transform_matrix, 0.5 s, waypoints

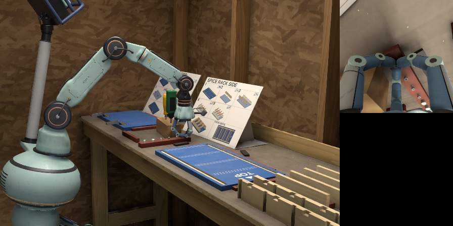R 499 -161 19, 0 -1 -100, -86 -51 0, 5, tips 0 -11 132, 9 5 132, -10 6 132. Base. Camera -548 -1992 548, 46 87 -19, 88 -47 0
matrix: 0.513 -0.859 0.004 0.499 -0.859 -0.513 -0.006 -0.161 0.007 -0.001 -1.000 0.019; gripper: 0.005; thumb: 0.000 -0.011 0.132; index: 0.009 0.005 0.132; middle: -0.010 0.006 0.132
base: 0.000 0.000 0.000

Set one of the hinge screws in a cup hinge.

matrix: 0.868 -0.496 0.008 0.522 -0.496 -0.868 -0.002 -0.124 0.008 -0.002 -1.000 0.198; gripper: 0.000; thumb: 0.000 -0.010 0.131; index: 0.006 0.003 0.130; middle: -0.007 0.004 0.130
